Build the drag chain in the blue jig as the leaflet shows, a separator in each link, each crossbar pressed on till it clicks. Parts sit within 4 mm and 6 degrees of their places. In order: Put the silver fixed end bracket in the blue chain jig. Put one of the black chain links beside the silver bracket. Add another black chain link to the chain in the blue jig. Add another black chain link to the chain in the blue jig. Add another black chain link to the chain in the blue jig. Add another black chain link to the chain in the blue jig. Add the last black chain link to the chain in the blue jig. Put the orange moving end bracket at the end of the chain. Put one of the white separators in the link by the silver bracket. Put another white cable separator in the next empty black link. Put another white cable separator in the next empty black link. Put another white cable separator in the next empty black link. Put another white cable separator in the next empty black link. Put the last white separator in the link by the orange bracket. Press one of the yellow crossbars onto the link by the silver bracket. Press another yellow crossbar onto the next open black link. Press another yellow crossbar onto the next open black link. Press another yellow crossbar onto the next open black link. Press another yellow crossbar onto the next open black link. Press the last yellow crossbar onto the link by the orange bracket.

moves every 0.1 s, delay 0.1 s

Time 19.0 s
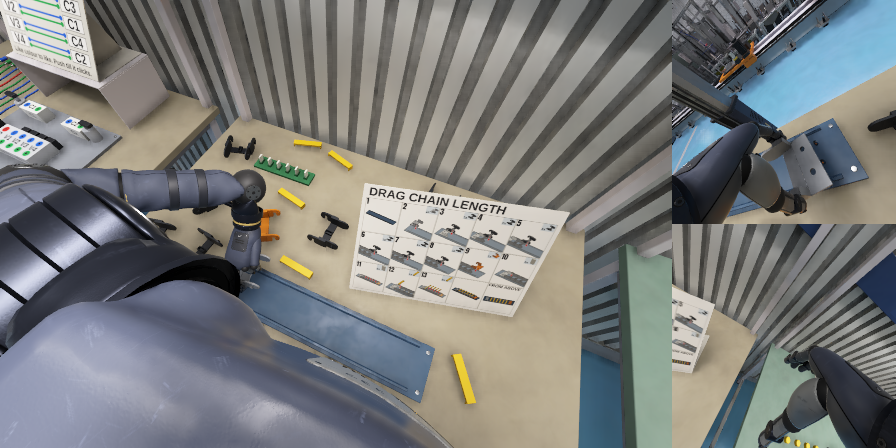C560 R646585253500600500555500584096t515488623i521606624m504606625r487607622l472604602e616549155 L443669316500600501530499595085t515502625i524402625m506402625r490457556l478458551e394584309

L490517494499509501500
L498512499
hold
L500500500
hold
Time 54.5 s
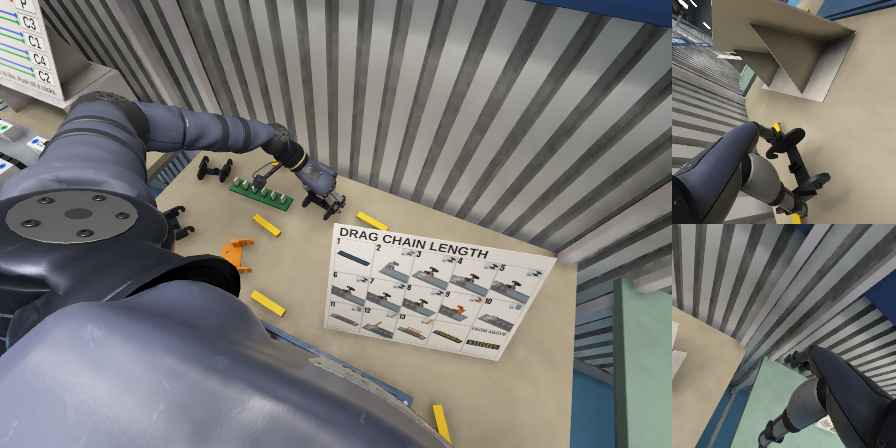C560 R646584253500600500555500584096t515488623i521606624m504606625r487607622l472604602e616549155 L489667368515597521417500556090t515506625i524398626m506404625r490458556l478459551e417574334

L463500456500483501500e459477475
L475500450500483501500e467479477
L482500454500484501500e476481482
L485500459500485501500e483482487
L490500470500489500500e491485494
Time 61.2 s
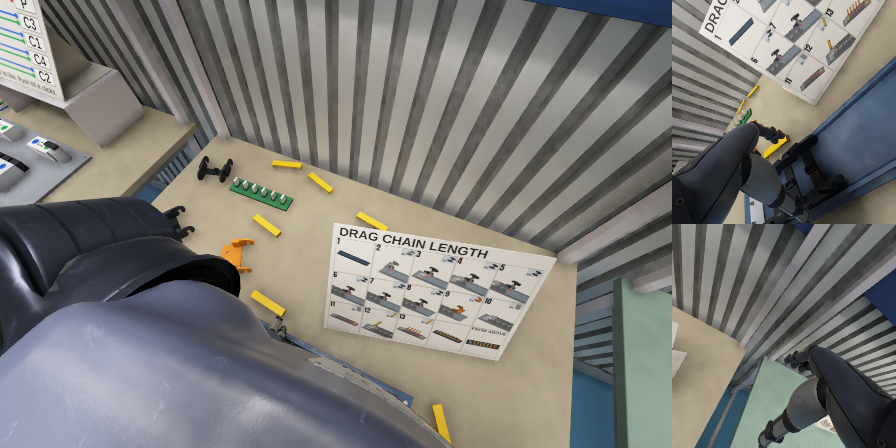C560 R646584253500600500555500584096t515488623i521606624m504606625r487607622l472604602e616548155 L463670269477597510459500409096t515512623i524395624m506394626r490460564l478461557e389597261

B494500489
Lr500500501l501500501 B489500480
R499499497 B484500471
B479501463
R499499496 B475501456
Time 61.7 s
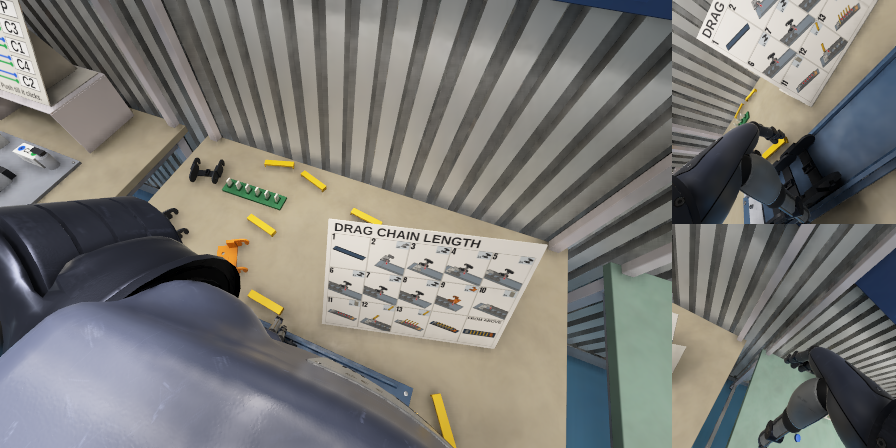C560 R646585253500600500555500584096t515488623i521606624m504606625r487607622l472604602e615548154 L463670268477597510459500409096t515512623i524395624m506394626r490460566l479461559e388597260

B471501451
B468502445
B465502438
B462502434
B459503429
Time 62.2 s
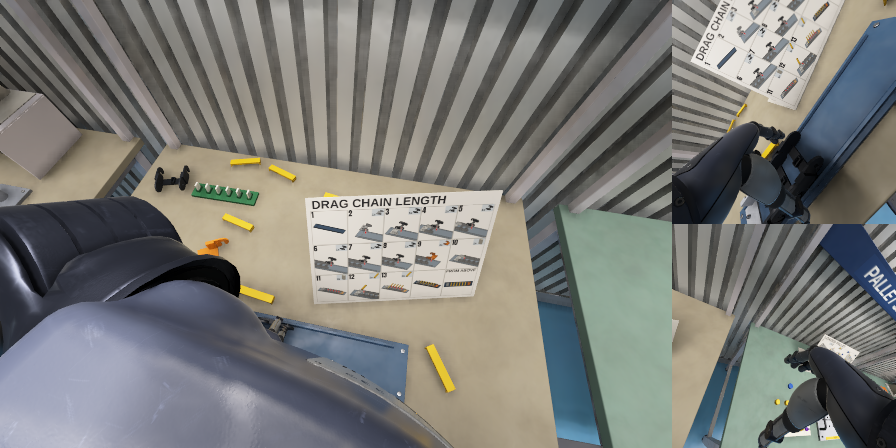C560 R646584253500600500555500584096t515488623i521606624m504606625r487607622l472604602e615548154 L463670269477597510459500409096t515512623i524395624m506394626r490460566l479461559e389597261

R499499498 L499500500501501500500 B457503424
B455503422
B454503421
B453504418
B453504418
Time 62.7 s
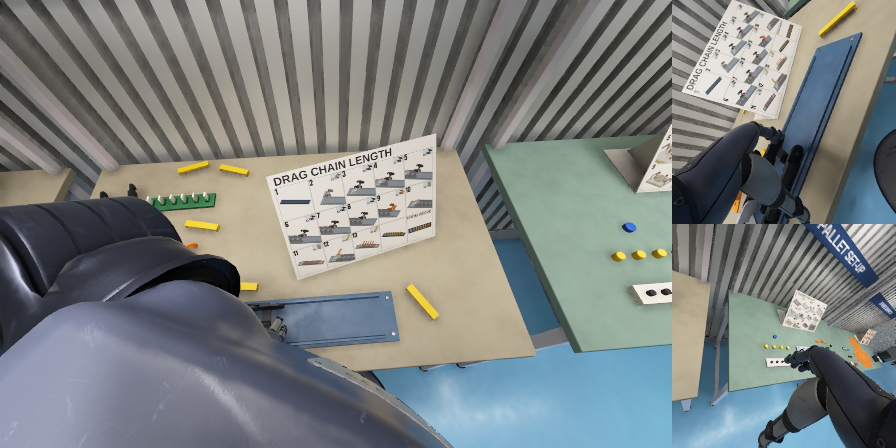C560 R646585252500600500555500584096t515488623i521606624m504606625r487607622l472604602e615548155 L463670269477597511458501409096t515512623i524395624m506394626r490460566l479461559e388597261

B453504419
B454504421
B455504423
B457503426
B459503430
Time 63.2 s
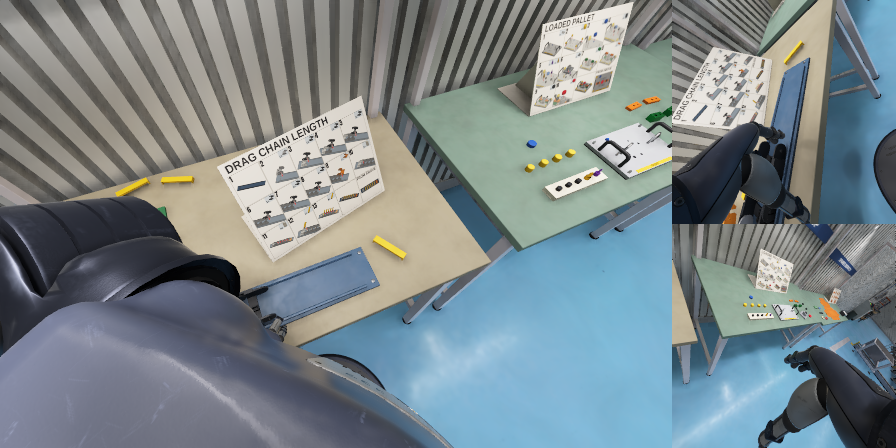C560 R646584252500600500555500584096t515488623i521606624m504606625r487607622l472604602e615548155 L463670269477597511458501409096t515512623i524395624m506394626r490460566l479461559e389597261

B461503432
R499500502 B464503437
B467502444
B471502452
B475502457
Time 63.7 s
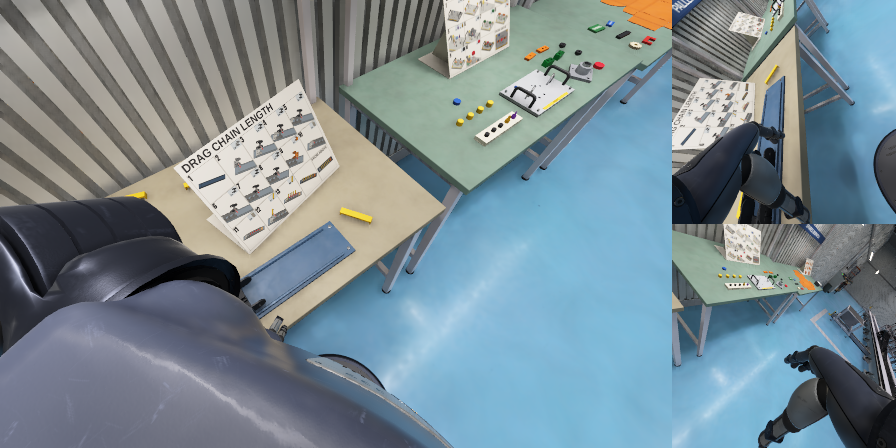C560 R646584253500600500555500584096t515488623i521606624m504606625r487607622l472604602e613548152 L463670269477597511458501409096t515512623i524395624m506394626r490460566l479461559e389597262

B479501464
B483501472
R500500503 B488501479
B493501485
R501501503 L500500501499499500500
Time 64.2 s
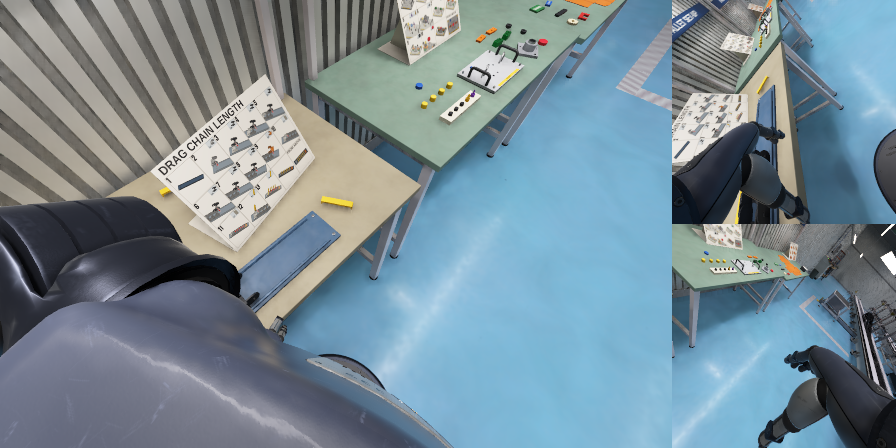C560 R646584253500600500555500584096t515488623i521606624m504606625r487607622l472604602e616548155 L463670269477597511458501409096t515512623i524395624m506394626r490460566l479461559e389597262

R501501503 B500501502
L501500501500500500500 B500501513
B500501525
R499499500 L499500499 B500501537
R499499501 B500501547
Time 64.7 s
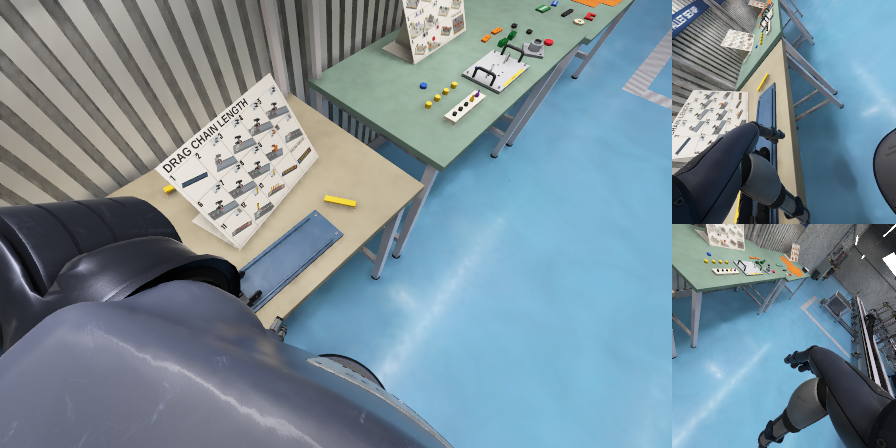C560 R646585253500600500555500584096t515488623i521606624m504606625r487607622l472604602e615548155 L463670269477597511459500409096t515512623i524395624m506394626r490460566l479461559e389597261

B500501555
B500501563
B500501569
R499500501 B500501574
L499500500 B499501577
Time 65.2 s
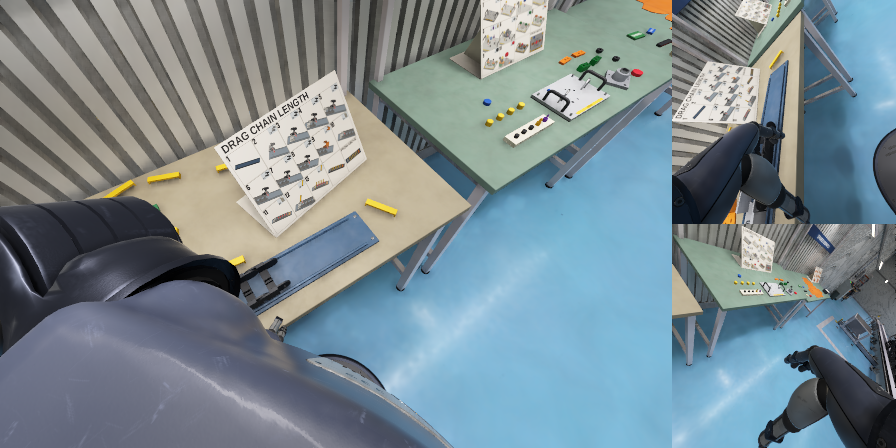C560 R646584253500600500555500584096t515488623i521606624m504606625r487607622l472604602e616548155 L463670269477597511459500409096t515512623i524395624m506394626r490460566l479461559e389597261

B499501578
B499501579
B499501577
B499501574
B500501569
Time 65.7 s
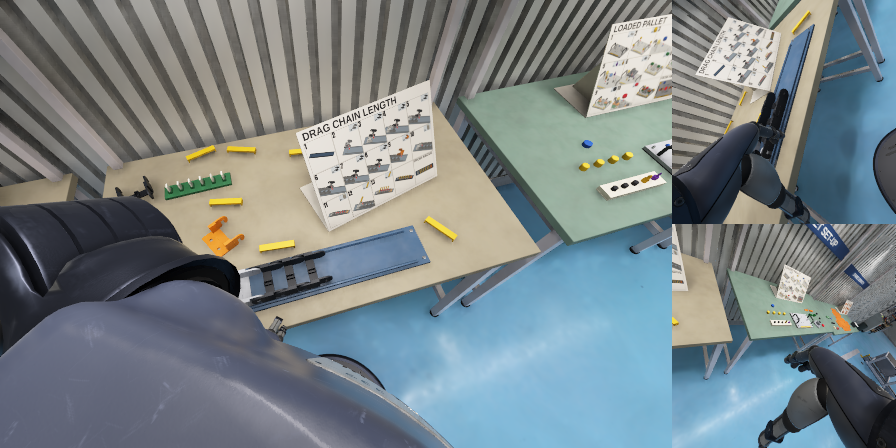C560 R646584254500600500555500584096t515488623i521606624m504606625r487607622l472604602e616548155 L463670269477597511459500409096t515512623i524395624m506394626r490460566l479461559e389597261

B500501563
B499501555
R500500499 B499501546
B499501537
B499501527
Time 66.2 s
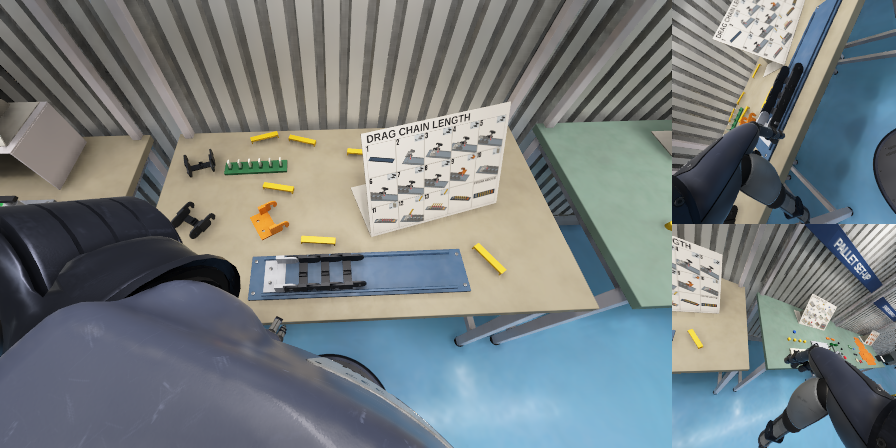C560 R646584253500600500555500584096t515488623i521606624m504606625r487607622l472604602e616548155 L463670269477597511459500409096t515512623i524395624m506394626r490460566l479461559e389597261

B499501516
R501500498 L501500500 B501501506
B510501500
B524501498
B538501492
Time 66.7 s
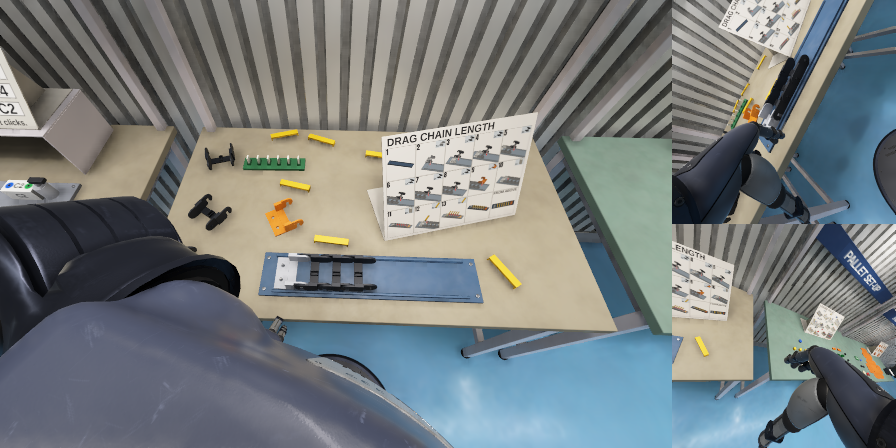C560 R646584253500600501555499584096t515488623i521606624m504606625r487607622l472604602e618548159 L463670270478597511459501409096t515512623i524395624m506394626r490460566l479461559e391597264

B549500486
B556499486
B558499487
B555498489
B548498490
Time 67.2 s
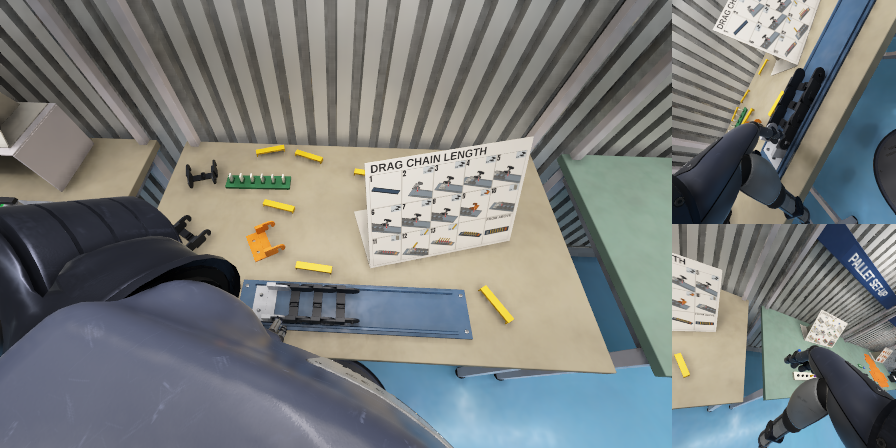C560 R646585253500600500555500584096t515488623i521606624m504606625r487607622l472604602e615548154 L463670268477597510459500409096t515512623i524395624m506394626r490460566l479461559e388597260

B537498492
B523498494
hold
hold
hold
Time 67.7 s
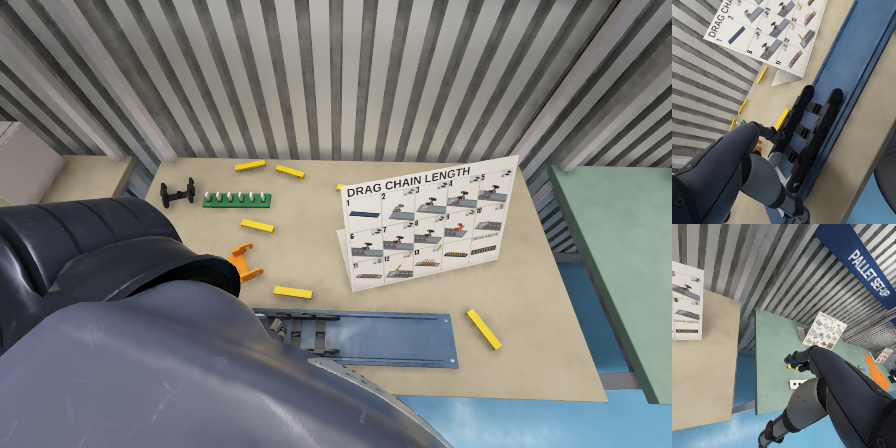C560 R646585253500600499555501584096t515488623i521606624m504606625r487607622l472604602e615548153 L462670268477597510459500409096t515512623i524395624m506394626r490460566l479461559e388597259

hold
hold
hold
hold
hold
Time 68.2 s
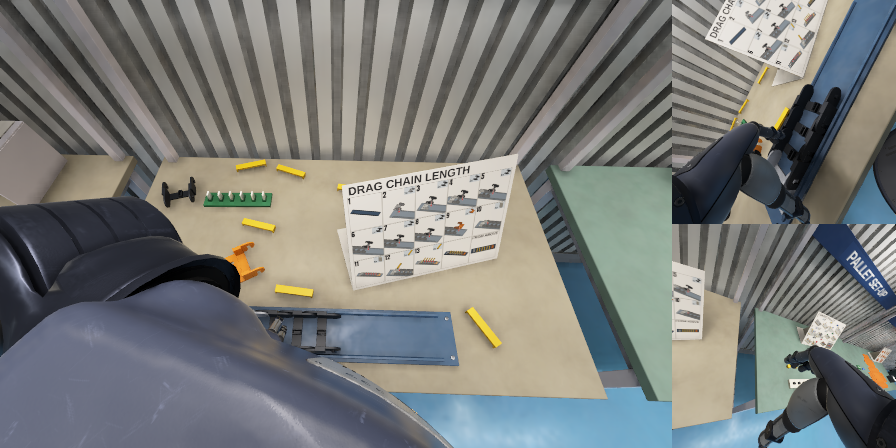C560 R646584253500600500555500584096t515488623i521606624m504606625r487607622l472604602e616548154 L463670268477597511459500409096t515512623i524395624m506394626r490460566l479461559e389597260

hold
hold
L493500505500495499500 B500500500
L485500513499490498500
L477500525499484497500
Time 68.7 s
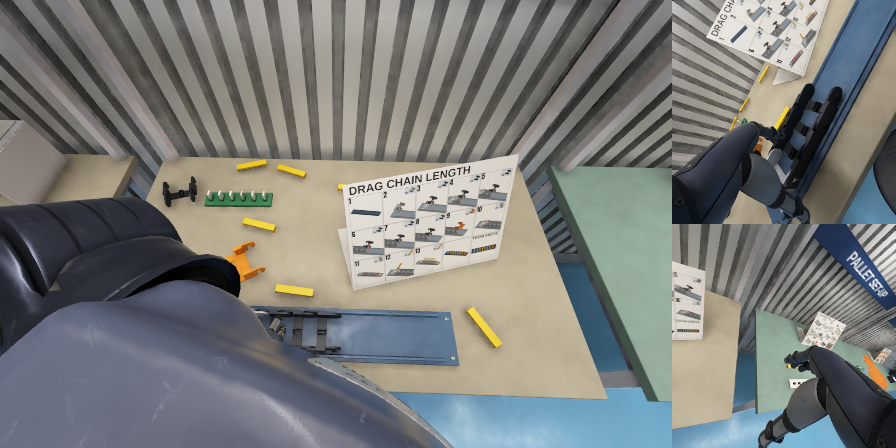C560 R646584253500600500555500584096t515488623i521606624m504606625r487607622l472604602e616548155 L462670270478597510461501408096t515512623i524395624m506394626r490460566l479461559e389597261

L471499537499480496500
L467499545499476495500
L465499549499474495500e489476533
L464499551500474495500
L463498552501474495500
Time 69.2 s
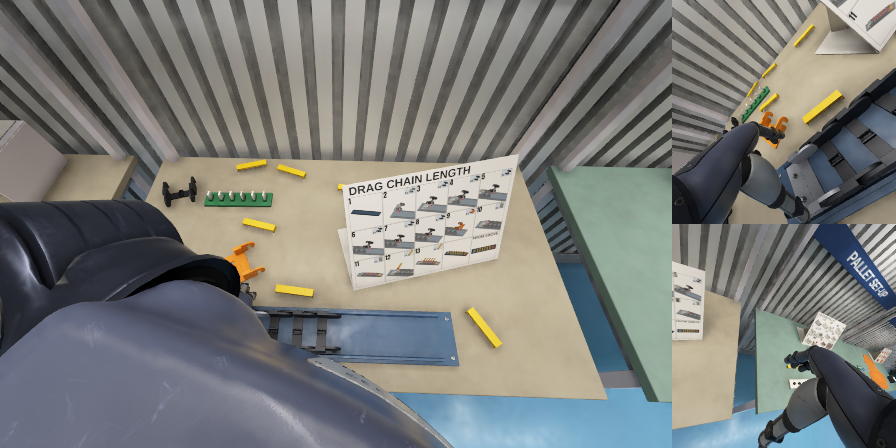C560 R646584253500600500555500584096t515488623i521606624m504606625r487607622l472604602e616548155 L446670289484599500499500400096t515512623i524395624m506394626r490460566l479461559e382586274

L463498550501473496500
L463498549502473496500e498473531
L463498549503474496500
L463499550503474496500
L463499550503473496500
